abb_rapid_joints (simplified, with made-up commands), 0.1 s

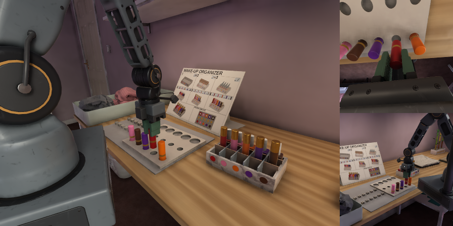R joints -34 25 132 0 23 10, 332 184 106, 0 0 -100, 39 -92 0, 23. Torso joints 517. Base. Camera 196 -352 358, 34 88 -33, 93 -38 -5
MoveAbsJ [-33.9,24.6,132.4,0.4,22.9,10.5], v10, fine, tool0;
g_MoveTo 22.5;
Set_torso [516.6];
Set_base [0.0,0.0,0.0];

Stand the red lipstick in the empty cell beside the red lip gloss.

MoveAbsJ [-31.7,18.5,131.3,0.3,30.2,8.4], v300, fine, tool0;
g_MoveTo 0.0;
